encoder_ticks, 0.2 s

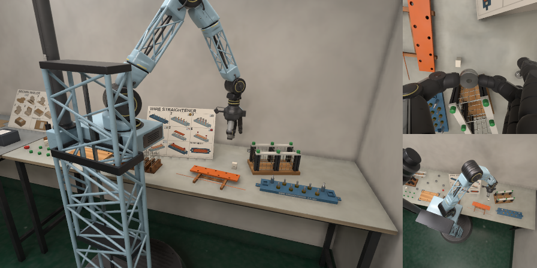R joints 38 30 -1 121 0 29 -45, 489 -346 170, 1 -1 -100, 99 10 1, 28, tips 0 -28 157, 30 95 176, 0 23 160, -30 103 173. Torso joints 575. Base. Camera -694 -687 653, 85 38 -36, 41 -91 2
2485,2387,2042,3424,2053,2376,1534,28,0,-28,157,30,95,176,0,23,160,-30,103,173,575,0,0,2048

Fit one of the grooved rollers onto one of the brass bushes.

2549,2397,2047,3403,2050,2386,1471,13,0,-24,156,30,95,177,0,16,157,-30,108,170,576,0,0,2048
